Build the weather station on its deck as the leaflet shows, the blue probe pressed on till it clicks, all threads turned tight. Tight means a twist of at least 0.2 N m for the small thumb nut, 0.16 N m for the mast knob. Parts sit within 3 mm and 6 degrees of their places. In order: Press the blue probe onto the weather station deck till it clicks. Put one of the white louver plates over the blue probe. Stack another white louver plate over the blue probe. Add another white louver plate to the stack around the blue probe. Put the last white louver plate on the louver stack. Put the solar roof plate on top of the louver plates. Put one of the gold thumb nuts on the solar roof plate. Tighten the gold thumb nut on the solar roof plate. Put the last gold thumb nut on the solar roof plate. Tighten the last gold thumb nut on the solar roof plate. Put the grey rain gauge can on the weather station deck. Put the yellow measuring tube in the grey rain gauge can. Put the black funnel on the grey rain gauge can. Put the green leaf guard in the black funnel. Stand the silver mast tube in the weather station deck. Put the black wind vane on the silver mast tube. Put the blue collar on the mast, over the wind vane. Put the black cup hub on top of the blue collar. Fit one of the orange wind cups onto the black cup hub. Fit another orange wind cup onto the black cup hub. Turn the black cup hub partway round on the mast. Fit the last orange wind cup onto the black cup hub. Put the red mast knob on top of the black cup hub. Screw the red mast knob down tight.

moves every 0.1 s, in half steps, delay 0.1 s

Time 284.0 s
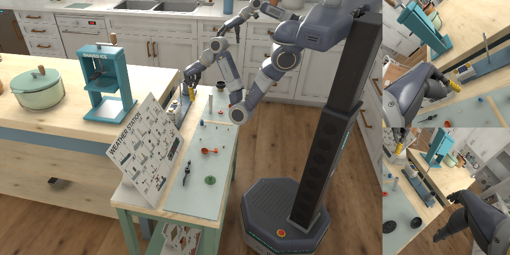C537 R550645646483599497403483481096t515488623i521606624m504606625r487607622l472604602e655628648 L498661549500600499599500486000t516459624i517447626m506455564r490458558l478458552e549671506

L506498606502506501500
L506500606501506498500
L506500606501504498500
L505498607502506501500
L503500606502506501500
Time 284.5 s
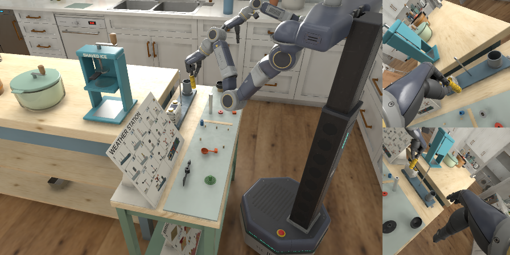C537 R550645646483599497403483481096t515488623i521606624m504606625r487607622l472604602e655628648 L499661579500600500598500481000t516460624i517447626m506455564r490458558l478458552e542664521

L495510604502504501500e487462552
L485522600502504501500e488462548
L476532595503504500500
L470536593503504500500
L468538592
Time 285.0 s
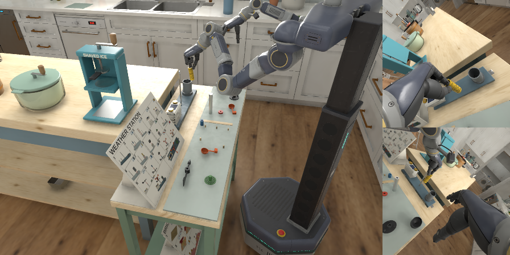C537 R550645646483598497403483481096t515488623i521606624m504606625r487607622l472604602e655628647 L497665608500600499597500477000t516460624i517447626m506455564r490458558l478458552e539654536

L472538584502504501500
L480536560
L487534531
L492520509
hold
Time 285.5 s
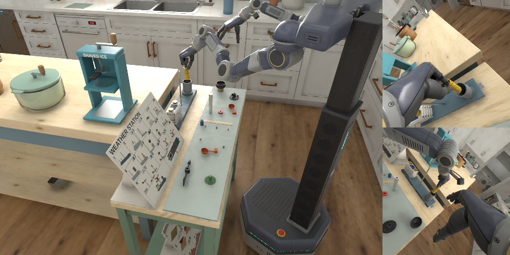C537 R550645647483598497403483481096t515488623i521606624m504606625r487607622l472604602e655628648 L490675627500600499597500475000t516460624i517447626m506455564r490458558l478458552e541644547

L498500496
hold
hold
L501498496
hold
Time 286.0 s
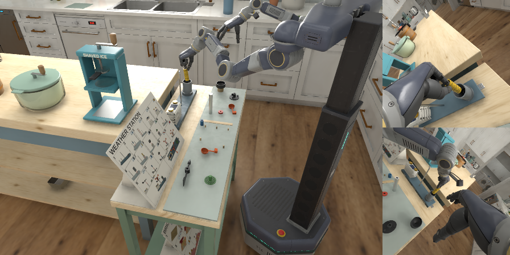C537 R550645647483598497403483481096t515488623i521606624m504606625r487607622l472604602e655628647 L490677628500600500597500475000t516460624i517447626m506455564r490458558l478458552e541644547

L502500494502500504500
L505506494503500508500
L507516495506500508500
L504528495
L501544496
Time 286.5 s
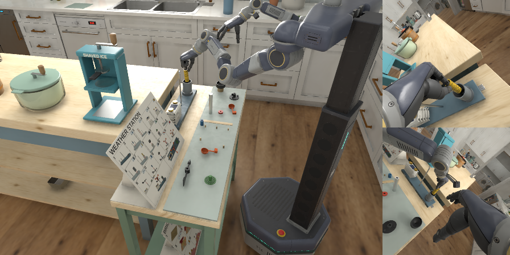C537 R550645646483598497403483481096t515488623i521606624m504606625r487607622l472604602e655628647 L491679627495600503597506475000t516460624i517447626m506455564r490458558l478458552e542648545

L500558497
L503558497
L503548497
L501532496
L500516497
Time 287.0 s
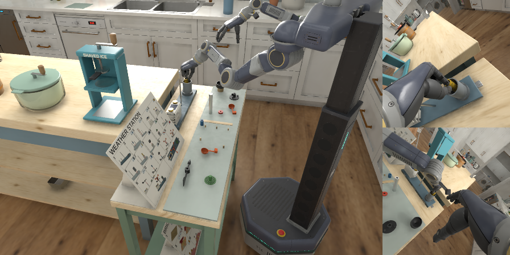C537 R550645647483598497403483481096t515488623i521606624m504606625r487607622l472604602e655628647 L491693627495600503597506475000t516460624i517447626m506455564r490458558l478458552e544652543

L500506497
hold
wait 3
L500498494
hold
hold
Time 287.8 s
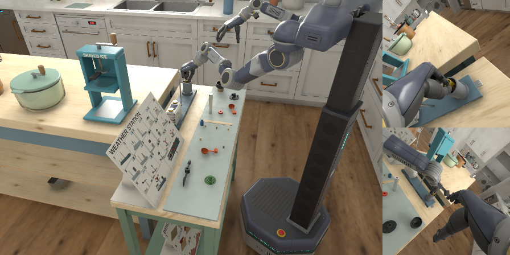C537 R550645647483598497403483481096t515488623i521606624m504606625r487607622l472604602e655628647 L490695627495600503597506475000t516460624i517447626m506455564r490458558l478458552e544652543

hold
L503500497499500502500
L504502498
L501506498
L500506497
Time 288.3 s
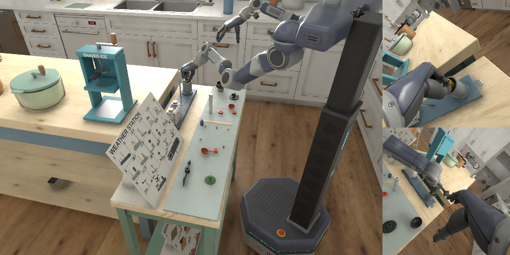C537 R550645646483598497403483481096t515488623i521606624m504606625r487607622l472604602e655628647 L491695627494600502597506475000t516460624i517447626m506455564r490458558l478458552e545652543

L500506497
L503506497
L503504497
hold
hold
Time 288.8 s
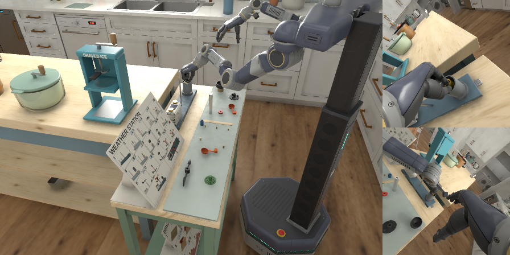C537 R550645646483598497403483481096t515488623i521606624m504606625r487607622l472604602e655628647 L491697627494600502597506475000t516460624i517447626m506455564r490458558l478458552e545653543

hold
L500498497t500496499i500504499
L500498497500502500500t500501500i500499500
Lt500502500i500499500
L501498496500502500500t500502500i500497500
Lt500503499i499495500
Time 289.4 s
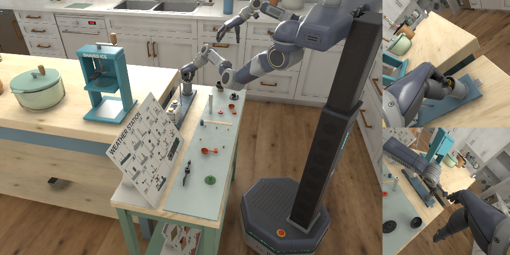C537 R550645646483598497403483481096t515488623i521606624m504606625r487607622l472604602e655628647 L491697627494600502596506474000t515463625i517448626m506455564r490458558l478458552e545653543

Lt500505500i499490500m500501503r500500502l500501502
L501498498500498500500t500505500i499489499m500501505r500501504l500502504
L501492498t500505500i499494499m500500506l500500503
L500470497500498500500i499498500m500500502r500500504l501501504
L500448497t499501500m500500505r500501505l501501504
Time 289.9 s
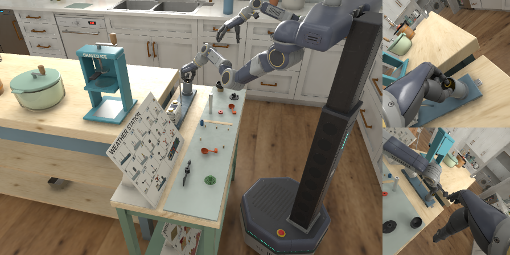C537 R550645647483598497403483481096t515488623i521606624m504606625r487607622l472604602e655628647 L491696627494600502596506474005t515467624i516439625m506456570r490459562l478459555e545652543

L500442497t500495499i500503499m500501504r500501503
L501450496t500491498i501506497m500501500r500500499l500500499
L503470497t500499501i500501500m500500502r500500501l500500501
L501490498t500501500i500501500m500500501r500500501l500500501
Lt500498499i500504499m500500499r500500499l501500499
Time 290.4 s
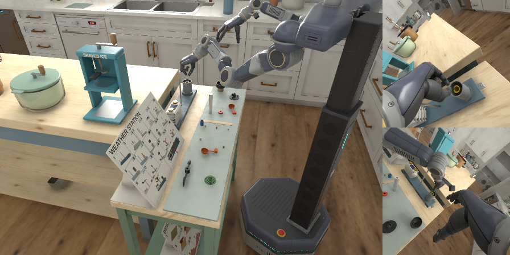C537 R550645646483598497403483481096t515488623i521606624m504606625r487607622l472604602e655628647 L491685627494600502597506475000t515464624i516442625m507457573r490460565l478461559e543650544

Lt500501501i500498501m500500501r500500501l501500500
Lt500502501
hold
Ll500500501
hold
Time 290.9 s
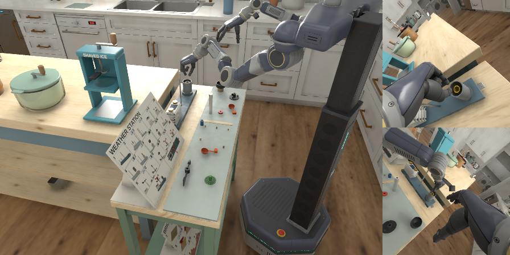C537 R550645646483598497403483481096t515488623i521606624m504606625r487607622l472604602e655628647 L491685627494600502597506475002t515466624i516440626m507457574r490460566l479461559e543650544

hold
hold
hold
L501470496e487486502
L501442496
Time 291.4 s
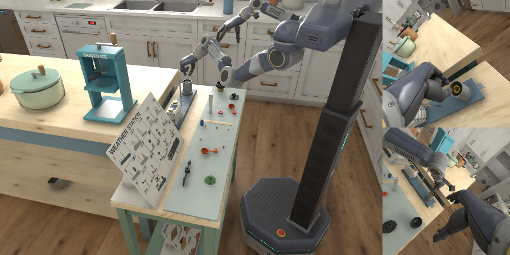C537 R550645647483598497403483481096t515488623i521606624m504606625r487607622l472604602e655628647 L491684627495600502597506475002t515466624i516440626m507457575r490460566l479461560e543650544

L500434497
L501448498
L501468498
hold
L500498497
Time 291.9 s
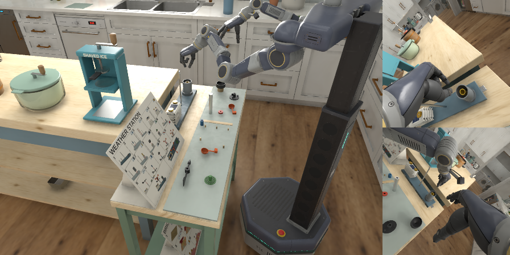C537 R550645646483598497403483481096t515488623i521606624m504606625r487607622l472604602e655628647 L491672627494600502597506475002t515466624i516440626m507457575r490460566l479461560e540646546

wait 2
L501492496503500500500
L503478497506502502500e490496494
L504462498509504505500e478490486
L511450496512506505500e470488479
L522444493512510505500e463484473
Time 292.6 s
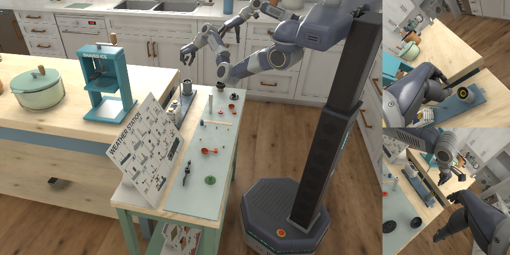C537 R550645647483598497403483481096t515488623i521606624m504606625r487607622l472604602e655628647 L491667627493600506596509473002t515466624i516440626m507457575r490460566l479461560e538645544

L539448489509514505500e458482463
L554460480506518505500e456480459
L565478471502522501500e457480452
L572498459496522499500e460478452
L576518449490522496500e464480450
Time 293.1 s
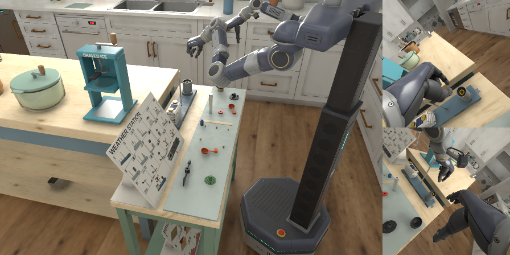C537 R550645646483598497403483481096t515488623i521606624m504606625r487607622l472604602e655628648 L502656624490598514591515461002t515466624i516440626m507457575r490460566l479461560e527641533

L575530443485520495500e470482455
L565534443484518494500e476484461
L552532449485514493500e482486469
L534524463490508494500e489490480
L517512480494504498500e495494490
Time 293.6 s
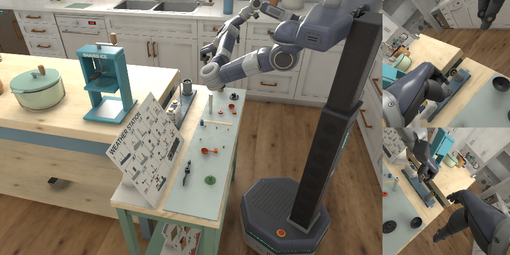C537 R550645646483598497403483481096t515488623i521606624m504606625r487607622l472604602e655628648 L520664609495600504583507445002t515466624i516440626m507457575r490460566l479461560e519637521

L507502492
hold
hold
hold
hold
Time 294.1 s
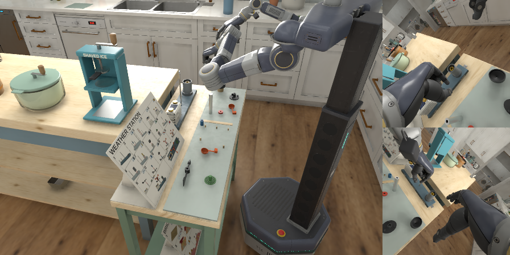C537 R550645646483598497403483481096t515488623i521606624m504606625r487607622l472604602e655628647 L523665607496600501582504443002t515466624i516440626m507457575r490460566l479461560e519636520

hold
Lt500504501i500494501m499500503
Lt500516502i499481502m499497518
Lt500533502i503469502m498477541
Lt500537499i506466499m499452545
Lt501527497i507475497m501442529
Lt500517496i505486497m502459509
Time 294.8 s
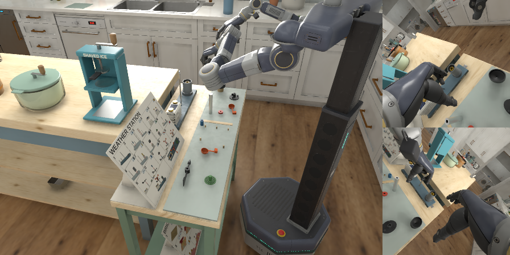C537 R550645646483598497403483481096t515488623i521606624m504606625r487607622l472604602e655628647 L523665607496600501582504443072t515501626i520404627m504424623r490460566l479461560e519636520

Li503493498
Lm501494499
hold
L504502498t500497501i500503501m500503500
L519516509501504498500t500489501i500512501m500512500
L538534520500506497500t500489501m500512500
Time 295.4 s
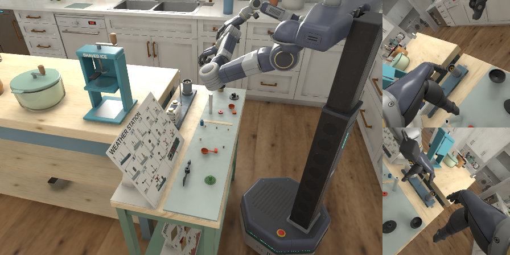C537 R550645646483598497403483481096t515488623i521606624m504606625r487607622l472604602e655628647 L523666607496600501582504443096t515512623i524395624m507394625r490460566l479461560e519636520

L555550529498508499500t500488500i500511500m500511500
L566558533498510499500t500495500i499500500m500502500r500500499l500500499
L569562536500512497500i500501500m500502500l501500500e527520536
L565562538500512497500t500496500i500502500m500502500e527516539
L546562551500510497500t500491500i500505500m500505500r500500498l500500498e529512543
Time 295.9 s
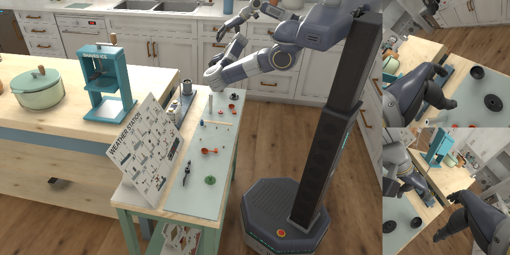C537 R550645647483598497403483481096t515488623i521606624m504606625r487607622l472604602e655628647 L538679615498600501577502436076t515498624i523407626m506407625r490460566l479461559e525642527

L523560565500508497500t500499500i500499500m500501500r500500501l500500501e532506549
L500556574501508498500i500500499m500501500r500500501l500500501e532500549
L486550575501506498500m500499500e532494549
L482538564501504498500i500501500e527490545
L485526548502504501500
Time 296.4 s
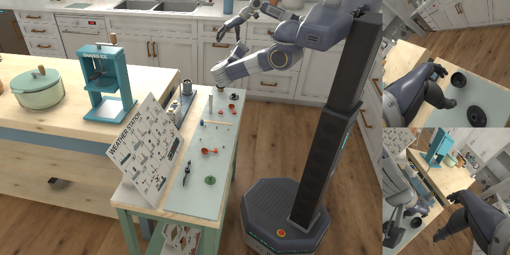C537 R550645647483598497403483481096t515488623i521606624m504606625r487607622l472604602e655628647 L543696633500600500572499430070t515495624i523410625m506410625r490460566l479461560e533643540

L491512526
L495502506
L497498497501500498500
L498498496
hold
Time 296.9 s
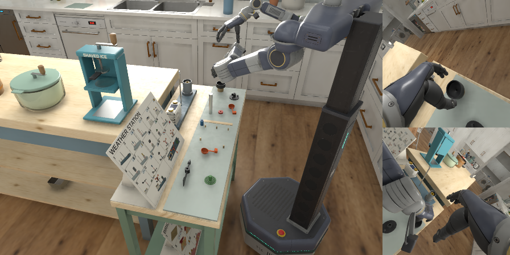C537 R550645647483598497403483481096t515488623i521606624m504606625r487607622l472604602e655628647 L541700640500600500570500429071t515496624i523410625m506410625r490460566l479461560e536641545

L500500497
L501516496502500501500
L502536494
L504544495
L501540496
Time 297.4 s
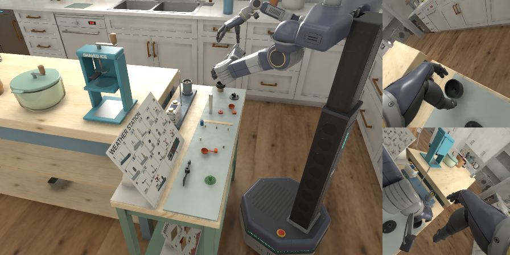C537 R550645647483598497403483481096t515488623i521606624m504606625r487607622l472604602e655628648 L541704640500600500570500429071t515496624i523410625m506410625r490460566l479461560e537643545

L501524496
hold
hold
Lt500497500i500503500m500503500
Lt500489500i500511500m500512500
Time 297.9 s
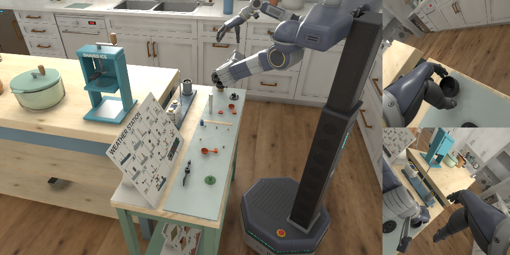C537 R550645647483598497403483481096t515488623i521606624m504606625r487607622l472604602e655628648 L541709640500600500570500429071t515496624i523410625m506410625r490460566l479461560e539645545

Lt500489500i500511500
Lt500496500i500501500m500502500r500500499l500500499
Lt501490499i500503500m500503499r500500497l500500498
Lt501484498i500507499m500506498l501500497
Lt501484498m500508498r500500497
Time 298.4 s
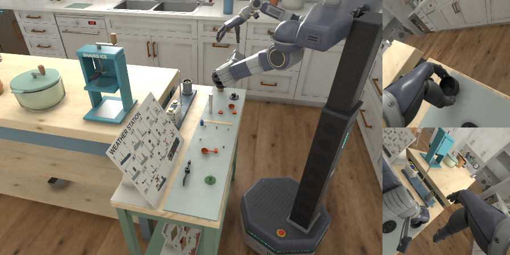C537 R550645647483598497403483481096t515488623i521606624m504606625r487607622l472604602e655628648 L541709640500600500570500429053t515486624i524418626m506419625r490460564l478461558e539645545

Lt501484498i499511499m500510499r500500497l501499497
Lt501483498r500500497
Lr500500497l500500498
Lt501482497i499509499r500500497l500500498
L500496497
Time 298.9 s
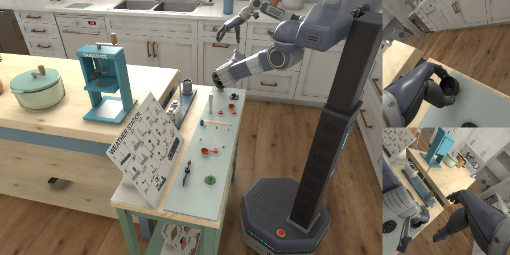C537 R550645647483598497403483481096t515488623i521606624m504606625r487607622l472604602e655628648 L541709640500600500570500429051t515486624i524420625m507420625r490460560l479460555e539645545

L494470492r500499497l500499498
L486438483e472480486
L469424463e457478468
L452426445r500499499l500499499e449484448
L443428435500500500500e449486440
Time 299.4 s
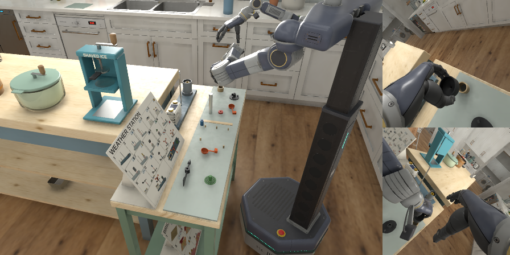C537 R550645647483598497403483481096t515488623i521606624m504606625r487607622l472604602e655628647 L536697635500600501570501429051t515486624i524420625m507420625r490459557l478459552e533642540

L441426433
L443428435r499499499
L443428438
L444428436e466474444
L442432439e471472448
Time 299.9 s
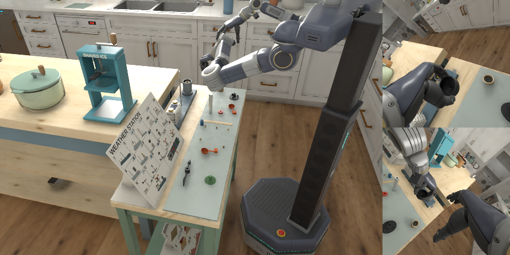C537 R550645646483598497403483481096t515488623i521606624m504606625r487607622l472604602e655628647 L520677617500600501570501429051t515486624i524420625m507420625r490458556l478458551e521639523

L434458464500498500500e482478466
L425492498e492486493
L426528531e502494523
L432550555e510498546
L436558561e517498557
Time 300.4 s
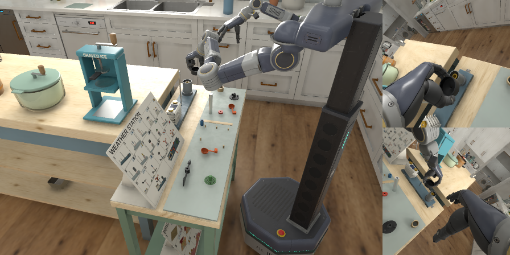C537 R550645646483599497403483481096t515488623i521606624m504606625r487607622l472604602e655628647 L501674616500600500571500430051t515486624i524420625m507420625r489458556l478458551e517634517

L442558558
L459552541
L476544522
L491526508
L499508502
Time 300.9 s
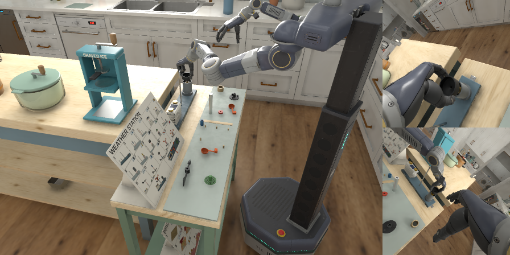C537 R550645647483598497403483481096t515488623i521606624m504606625r487607622l472604602e655628648 L489688627500600500571500430051t515486624i524420625m507420625r489458556l478458551e522634530

hold
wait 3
L501500498
L503500500
hold
hold
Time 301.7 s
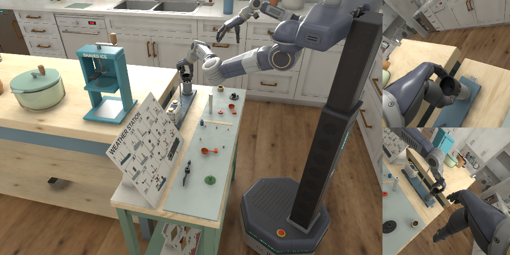C537 R550645646483598497403483481096t515488623i521606624m504606625r487607622l472604602e655628647 L489689628500600501571501430051t515486624i524420625m507420625r489458556l478458551e522635530

hold
L504500495499500502500
L505504497497500503500
L505506497
L503506497
L503506497
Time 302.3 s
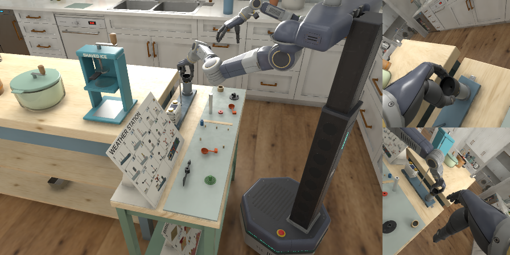C537 R550645646483598497403483481096t515488623i521606624m504606625r487607622l472604602e655628647 L489690628499600499571501430051t515486624i524420625m507420625r489458556l478458551e523635531

L503504497
L501504498
L501506498
L503506497
L503508497
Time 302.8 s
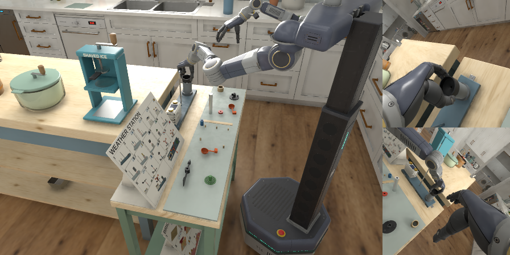C537 R550645646483598497403483481096t515488623i521606624m504606625r487607622l472604602e655628647 L489691628499600500571501430051t515486624i524420625m507420625r489458556l478458551e523636531

hold
hold
hold
hold
L500498497500502500500t501491499i500505500m500504499
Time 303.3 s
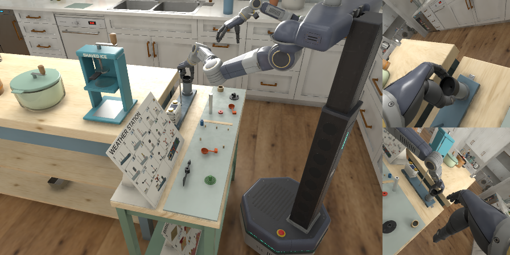C537 R550645646483598497403483481096t515488623i521606624m504606625r487607622l472604602e655628647 L490693628499600499571501430051t515486624i524419625m507420625r489458556l478458551e523636531

Lt499500500i500501500m500501500
Lt500501500i500499500m500499500
L503494497500498500500t500502500i500497500m500497500
L503480497t500503500i500496500m500496500
L501466498t500507500i500494500m500494500r500501502l500500501
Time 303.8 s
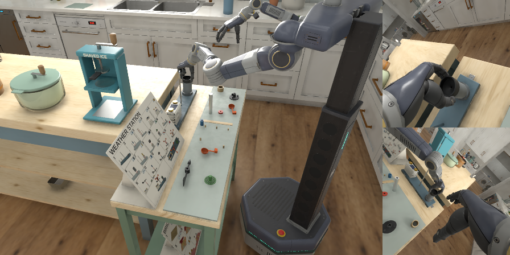C537 R550645646483598497403483481096t515488623i521606624m504606625r487607622l472604602e655628647 L490692628499600499571500430056t515488624i524417625m507418626r489458556l478458551e523636531

L501462498t500505500i500496500r501503503l500500503
L501468496r500501506l500501504
L501480496l501503504
Lr500500503l501502504e497490503
Lr500500502
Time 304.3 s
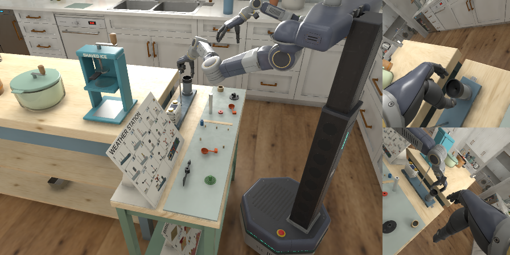C537 R550645646483598497403483481096t515488623i521606624m504606625r487607622l472604602e655628647 L490685628499600499571500430066t515494624i524413625m507413626r490460562l478460556e522634531

Lr500500502
Lr500500502l500500502
Lr500500502e510516506
L501498498r500500502e520532507
Le525538511
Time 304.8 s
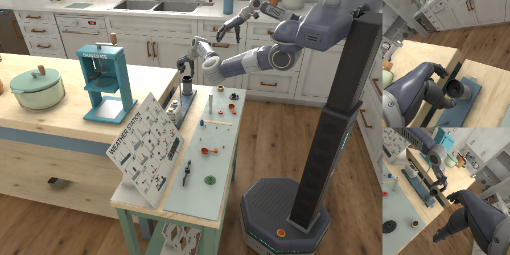C537 R550645646483598497403483481096t515488623i521606624m504606625r487607622l472604602e655628647 L490685628499600499571500429066t515494624i524413625m507413626r490460565l478461559e522634531

Le526536512
Le528532514
Le529530515
Le531528516
Le531524516
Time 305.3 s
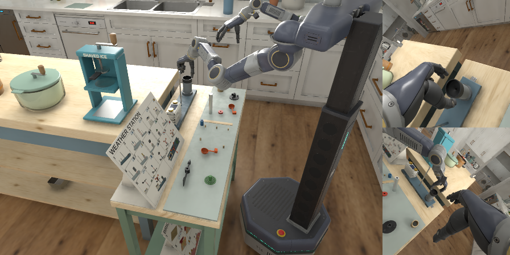C537 R550645646483598497403483481096t515488623i521606624m504606625r487607622l472604602e655628648 L490685628499600499571500430066t515494624i524413625m507413626r490460566l478461560e529644533

L500498497e531522519
Le533520520
Lt500499500i500501500m500501500e533518520
L515486486t500491500i500509500m500509500
L534468466t500488500i500512500m500512500
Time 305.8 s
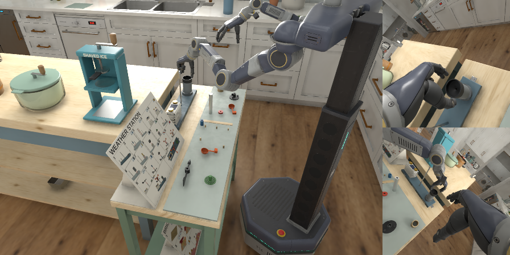C537 R550645647483598497403483481096t515488623i521606624m504606625r487607622l472604602e655628648 L490684628499600499571500429065t515493624i524413625m507413626r490460566l478461560e538651538

L546456444t500489500i500512500m500512500
L550456424500498500500t500490500i500511500m500511500
L542472409500496500500t500491500i500506500m500506500
L525496397500492500500t500497500i500505500m500505500
L515514391498490499500t500497500
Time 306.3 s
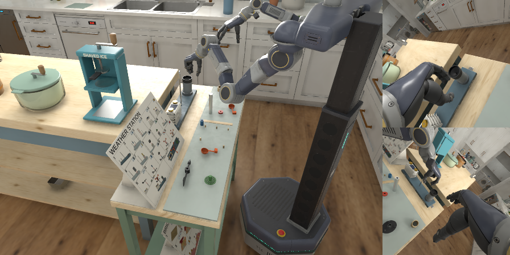C537 R550645646483598497403483481096t515488623i521606624m504606625r487607622l472604602e655628648 L501676609498600500572502431032t515477625i524430626m507430626r490460566l478461560e542661527

L510520390498490499500t500497499i499504499m500504499
L510520390498490499500t500500499i500501500m500501500
L510520390498490499500t500499500i500499500m500499500
L510520390498490499500
L510522390498490499500
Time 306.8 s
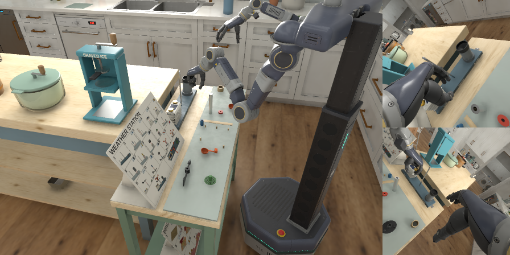C537 R550645646483598497403483481096t515488623i521606624m504606625r487607622l472604602e655628648 L503681580498600500579501439028t515475624i524432625m507432625r490460566l478461560e555674510

L510522390500492500500
L510520390500492500500
L511520393498490499500
L511520393498490499500
L509520392500490500500
